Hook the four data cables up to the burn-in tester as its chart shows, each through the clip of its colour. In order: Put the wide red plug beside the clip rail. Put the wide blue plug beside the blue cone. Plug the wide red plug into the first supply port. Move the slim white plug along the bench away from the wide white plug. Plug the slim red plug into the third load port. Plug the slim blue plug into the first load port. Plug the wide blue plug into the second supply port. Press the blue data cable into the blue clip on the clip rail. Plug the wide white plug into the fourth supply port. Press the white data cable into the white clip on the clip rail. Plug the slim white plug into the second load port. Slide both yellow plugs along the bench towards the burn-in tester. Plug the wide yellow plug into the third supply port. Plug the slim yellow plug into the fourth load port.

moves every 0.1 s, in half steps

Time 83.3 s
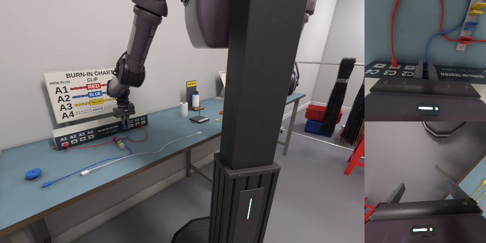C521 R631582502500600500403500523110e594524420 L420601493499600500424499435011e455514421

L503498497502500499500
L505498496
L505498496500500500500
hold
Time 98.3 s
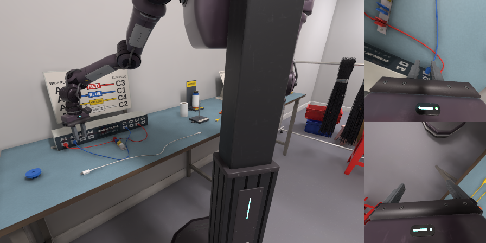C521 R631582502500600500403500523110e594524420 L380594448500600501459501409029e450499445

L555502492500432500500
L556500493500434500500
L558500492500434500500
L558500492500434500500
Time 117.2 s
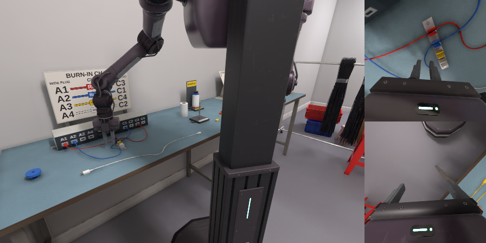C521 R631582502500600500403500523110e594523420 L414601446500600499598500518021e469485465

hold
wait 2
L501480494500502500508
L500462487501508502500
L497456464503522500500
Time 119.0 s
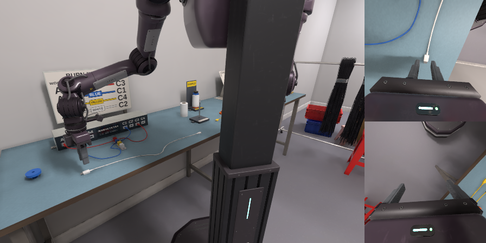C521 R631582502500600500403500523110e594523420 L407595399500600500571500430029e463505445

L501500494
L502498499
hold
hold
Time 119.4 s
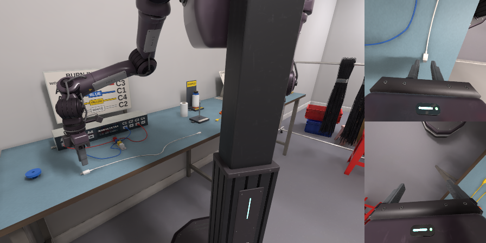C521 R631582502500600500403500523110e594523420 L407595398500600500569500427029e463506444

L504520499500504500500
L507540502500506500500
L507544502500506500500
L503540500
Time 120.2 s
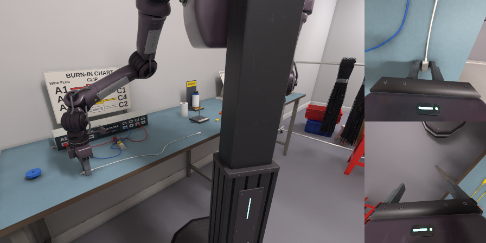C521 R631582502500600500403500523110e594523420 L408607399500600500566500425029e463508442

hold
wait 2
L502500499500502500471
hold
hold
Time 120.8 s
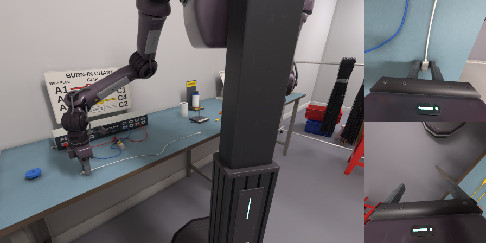C521 R631582502500600500403500523110e594523420 L408607399500600500565500424029e463508442

hold
hold
hold
L499486498
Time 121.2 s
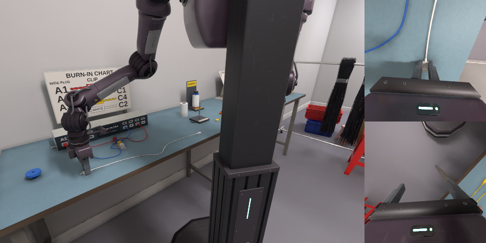C521 R631582502500600500403500523110e594523420 L408607399500600500565500424015e463508442

L496464498501504502500
L488442502503514500500e498494507
L478422508502526499500e493494503
L465426520500542500500e490498498
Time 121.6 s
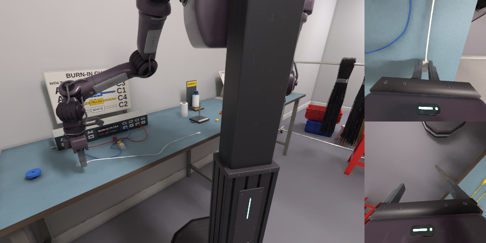C521 R631582502500600500403500523110e594523420 L405595399499600500557501418015e463507443

L456450538500558500500e487500493
L453472553502568499500
L459484561500570500500
L469492566500570500500
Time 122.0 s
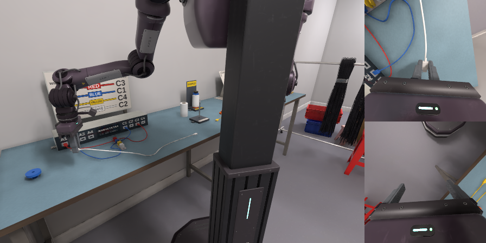C521 R631582502500600500403500523110e594523420 L396588408500600501518500402015e461507442

L478496572500570500500
L484502579500570500500
L493508590501568502500
L502514596501564502500
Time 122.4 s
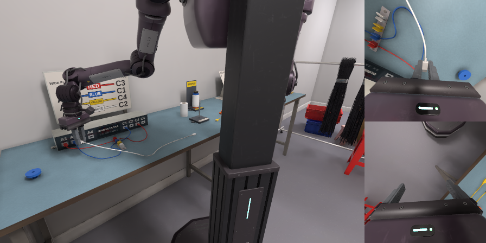C521 R631582502500600500403500523110e594523420 L391589428501600500459500409015e463507443

L512522598501558502500
L510526592501548502500
L500528582500536500500
L487528567500524500500
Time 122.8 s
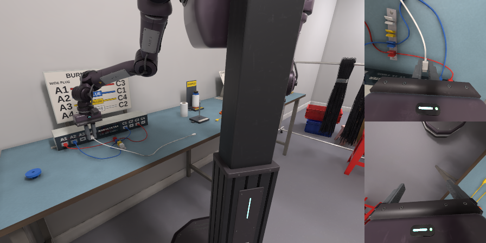C521 R631582502500600500403500523110e594523420 L392595449501600499428500430015e465506445

L479528550503514500500
L479524538503506500500
L483518524
L490510513
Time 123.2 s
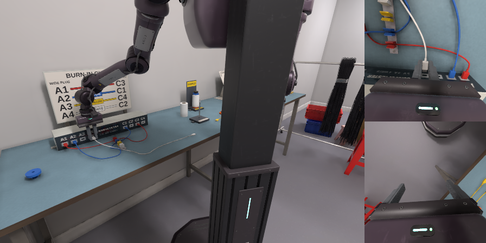C521 R631582502500600500403500523110e594523420 L388601458501600500424501435015e457503445

L498502504
hold
L503498497500502500500
hold
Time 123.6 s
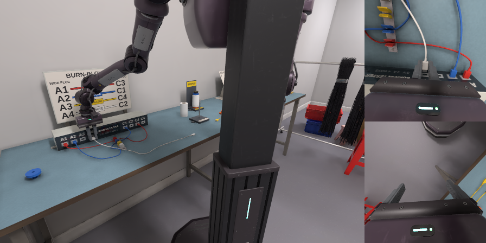C521 R631582502500600500403500523110e594523419 L387601459501600500424501435015e456503445

hold
L502498499
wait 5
L503496497
hold
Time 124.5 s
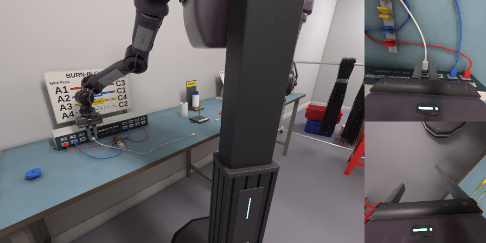C521 R631582502500600500403500523110e594523420 L387601459501600500423501436015e456503445

hold
L502498499
L500498500
L495498504501498502500
L491500508
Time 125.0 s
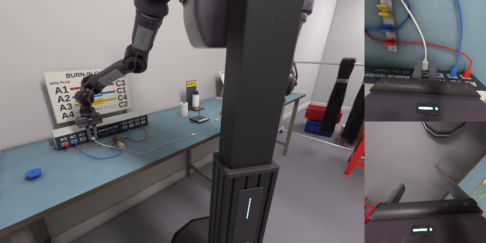C521 R631582502500600500403500523110e594523420 L387601459500600500424500435015e456502445

L490500510
L492498509
L493496508500500503500
L492498512
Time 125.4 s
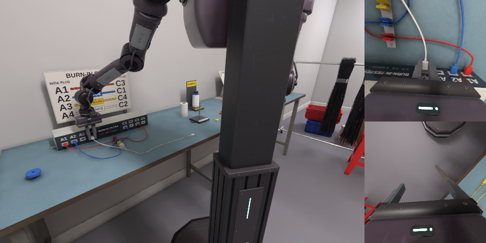C521 R631582502500600500403500523110e594523420 L385601461500600499424499435015e453501444

L490498513504500502500
L487498516505500503500
L485496520
L483496521505502503500
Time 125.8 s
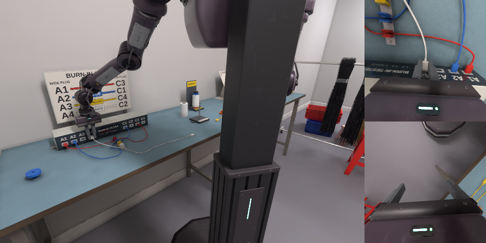C521 R631582502500600500403500523110e594523420 L384602462500600500425500434015e451500444

L487496518505502503500
hold
hold
hold
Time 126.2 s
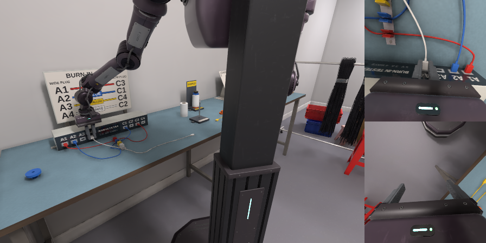C521 R631582502500600500403500523110e594523420 L384602462500600500425500434015e450499443

L493496508
L501498502504502502500e509500508
L503498497500500500500e502496506
L506498498
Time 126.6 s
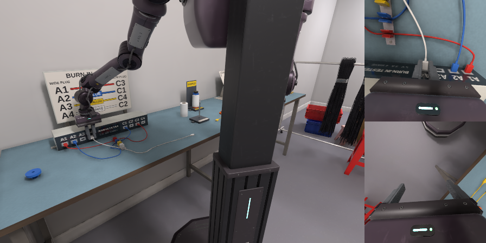C521 R631582502500600500403500523110e594523420 L384602462499600500424499435015e451499445

L506498498
hold
hold
hold
L506498498499500498514
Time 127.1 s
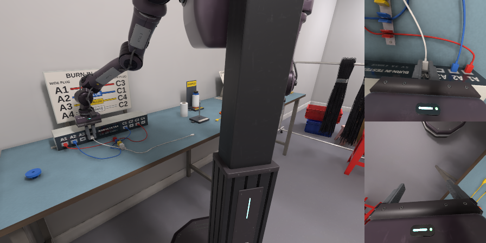C521 R631582502500600500403500523110e594523420 L384602462499600500424500435015e452500445

hold
hold
hold
hold
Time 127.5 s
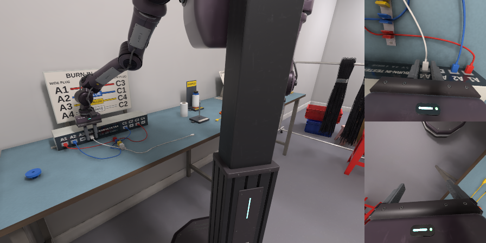C521 R631582502500600500403500523110e594523419 L384602462500600500424500435029e451500445

hold
hold
Le508512491
L500496497e517524483
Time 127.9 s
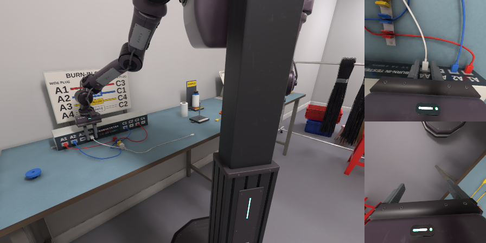C521 R631582502500600500403500523110e594523419 L384601462500600500424500435029e452501444

Le520528477
Le518526475
Le519526472
Le516526469
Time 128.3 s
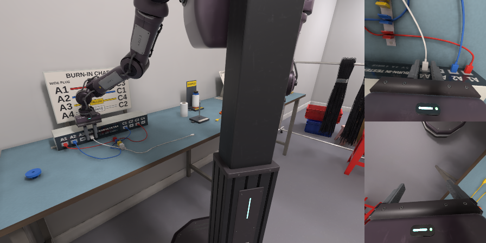C521 R631582502500600500403500523110e594523420 L384601462500600499424500435029e456507438

Le515524467
Le512522467
Le511520468
Le508518468
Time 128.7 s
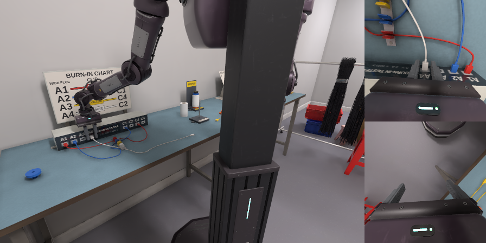C521 R631582502500600500403500523110e594523420 L384601462500600499424499435029e459512431

Le505514468
Le503512469
L503492497503502500500e506510472
L507472497502508499500
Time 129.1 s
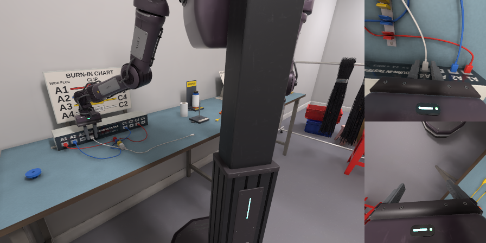C521 R631582502500600500403500523110e594523420 L385601462500600500424500435029e460516424

L519458492502520499500
L537464486500542500500
L551478477500558500500
L557490475500566500500
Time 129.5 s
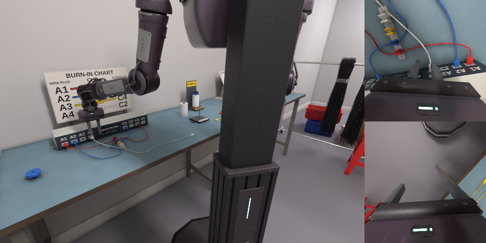C521 R631582502500600500403500523110e594523420 L393594458500600500406500465029e468520416

L560496475500568500500
L558500476500568497500
L557500475500568497500
L557500475500568500500
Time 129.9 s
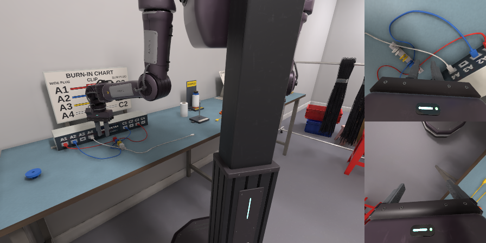C521 R631582502500600500403500523110e594523420 L406593453500600499402501517029e479523406

L558500476500568500500
L558500476500568500500
L557500475500568500500
L557502475502568499500
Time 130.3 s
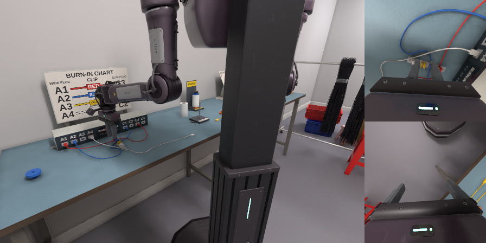C521 R631582502500600500403500523110e594523420 L417594449500600499420500560029e488523397

L556504478502568499500
L555506476500566500500
L555508476500564500500
L551508477500562500500
